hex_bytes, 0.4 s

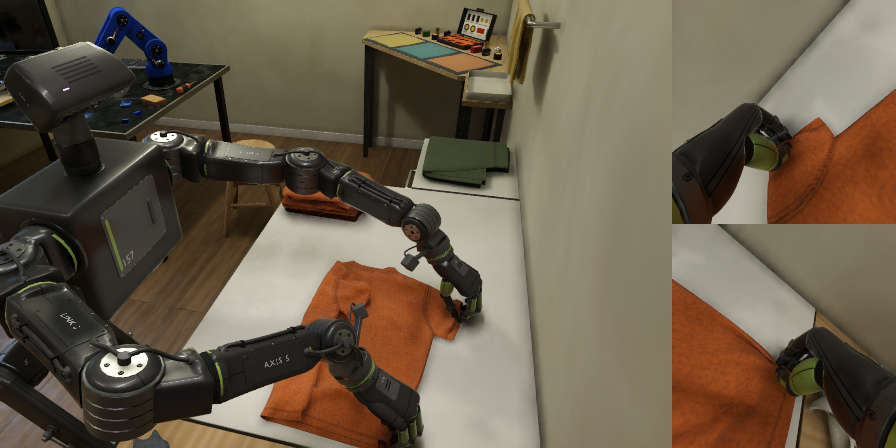R 86 762 504, 0 100 0, 95 0 -30, 0, tips 16 44 121, 21 58 125, 4 59 124, -13 56 122, -27 58 109. L 247 762 773, -1 100 0, -87 0 49, 0, tips 17 -45 121, 21 -59 125, 4 -57 124, -13 -55 122, -28 -57 110. Base. Camera 776, -1 56 83, 100 2 0

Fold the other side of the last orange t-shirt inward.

8017F17ED800800800FFF8048107F97FD7F47F97FF7F08018007F38008008008008078167CD800800800FFF8027E27FB7FA8197F97FD8187F880080E800800810800800800800
